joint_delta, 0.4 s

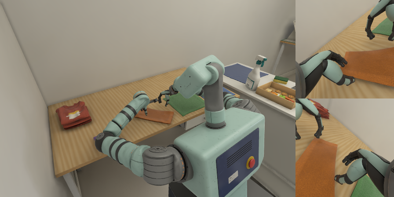R joints 62 53 -30 108 81 -92 75, 597 -154 852, -3 22 -97, 99 16 1, 42, tips 13 12 104, 18 67 105, 4 67 105. L joints 81 37 -51 100 73 -93 95, 596 -3 851, -2 -23 -97, -99 16 -2, 42, tips 12 -13 105, 18 -67 106, 4 -67 105. Torso joints 130. Base. Camera -162 439 1523, 71 -44 -55, -55 -83 -4

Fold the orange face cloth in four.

R507480525411583561289501t500500500i500500500m500500500 L504486480544487398707499t500500500i500500500m500500500 B500500500
